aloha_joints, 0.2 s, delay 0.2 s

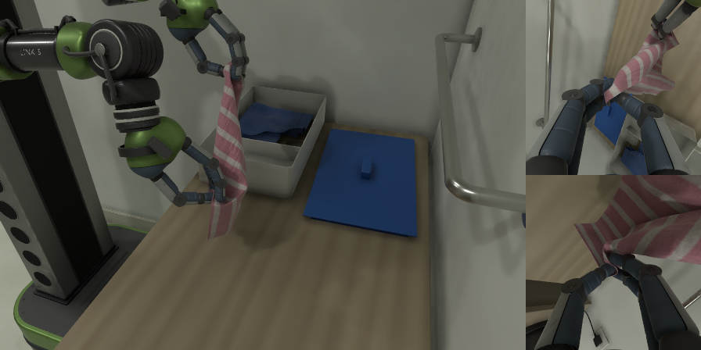R joints -2 -3 99 -18 -84 -47, 551 -213 202, 59 24 -77, 38 76 53, 0, tips 0 -5 145, 12 3 148, -12 3 147. L joints -35 10 107 10 -106 40, 534 -73 341, 68 -17 -71, -73 -18 -66, 0, tips 0 0 144, 12 -5 147, -12 -3 146. Torso joints 765. Base. Camera 785 -626 574, -28 76 -58, 94 34 -1
[-0.607, 0.179, 1.865, 0.175, -1.850, 0.694, 0.00, 0.000, 0.000, 0.144, 0.012, -0.005, 0.147, -0.012, -0.003, 0.146, -0.026, -0.051, 1.734, -0.321, -1.470, -0.828, 0.00, 0.000, -0.005, 0.145, 0.012, 0.003, 0.148, -0.012, 0.003, 0.147, 0.765, 0.000, 0.000, 0.000]

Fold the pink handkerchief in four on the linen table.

[-0.606, 0.179, 1.865, 0.174, -1.851, 0.693, 0.00, 0.000, -0.030, 0.120, 0.012, 0.023, 0.130, -0.012, 0.022, 0.130, -0.026, -0.051, 1.734, -0.321, -1.471, -0.827, 0.42, 0.000, -0.038, 0.146, 0.012, 0.036, 0.147, -0.012, 0.037, 0.147, 0.765, 0.000, 0.000, 0.000]
